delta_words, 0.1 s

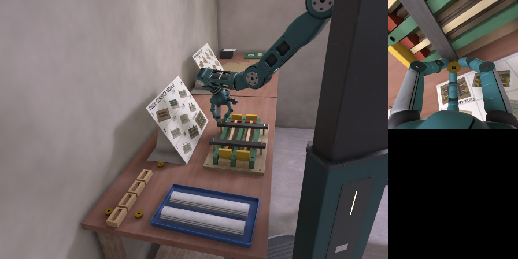R 85 613 1221, 1 100 0, -97 1 -25, 21, tips 0 -19 151, 17 10 151, -16 9 151. Base. Camera 701, -4 47 88, 100 8 0

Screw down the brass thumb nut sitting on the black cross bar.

R up 1 near 2 ccw 1 close 14t500506497i490495495m510495495 B500500500
